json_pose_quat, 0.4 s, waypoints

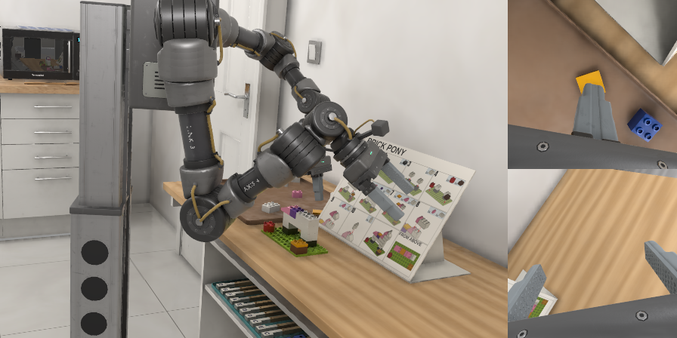R 502 -346 252, 75 -22 -63, -42 -89 -19, 110. L 480 320 56, 16 -17 -97, -65 -76 2, 0. Base. Camera 112 -1443 566, 9 97 -24, 99 -7 7
{"right": {"position": [0.502, -0.346, 0.252], "rotation": [0.010, 0.869, -0.239, 0.432], "gripper": 0.110}, "left": {"position": [0.480, 0.320, 0.056], "rotation": [0.051, 0.932, -0.344, 0.106], "gripper": 0.000}, "base": [0.000, 0.000, 0.000]}

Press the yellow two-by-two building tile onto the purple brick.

{"left": {"position": [0.485, 0.314, 0.026]}}
